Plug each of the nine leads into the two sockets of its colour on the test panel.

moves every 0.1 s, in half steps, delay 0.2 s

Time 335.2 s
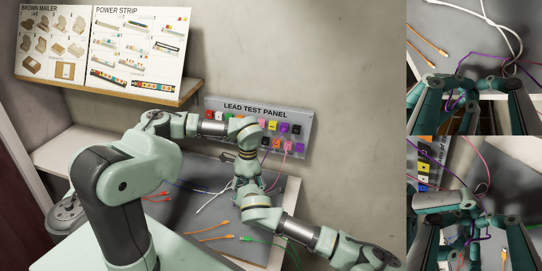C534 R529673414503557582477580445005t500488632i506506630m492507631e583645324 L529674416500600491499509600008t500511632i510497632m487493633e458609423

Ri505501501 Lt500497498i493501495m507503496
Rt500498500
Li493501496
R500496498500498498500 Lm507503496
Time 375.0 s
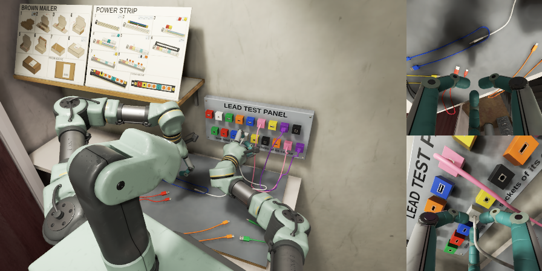C534 R531655466540504592499600496022t500481633i517509632m484509633e544645351 L469663430499600500593500464018t500517632i515492633m485492632e400594420

R457478402505504497500
R451478390
R460480382502500500500
R475482377500496500500
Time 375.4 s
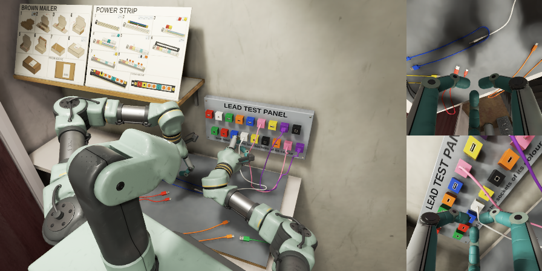C534 R525652453541501591500600499021t500482633i516509632m484510633e547651347 L469663430499600500593500464018t500517632i515492633m485492632e400594420

R508488375498488501500e573538435
R539494374494480501500
R566500374493474503500
R579504372491470502500
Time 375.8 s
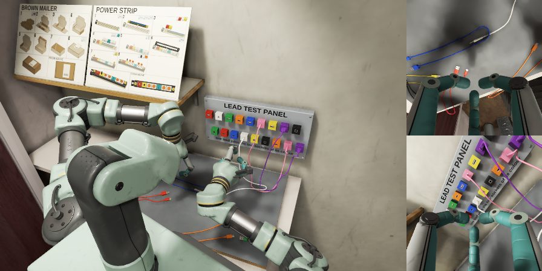C534 R522650434538502592500600498021t500482633i516509632m484510633e552661339 L469663430499600500593500464018t500517632i515492633m485492632e400594420

R585506372491470502500
R587504374489468502500
R584506376489470502500
R580504383491472502500e623424348
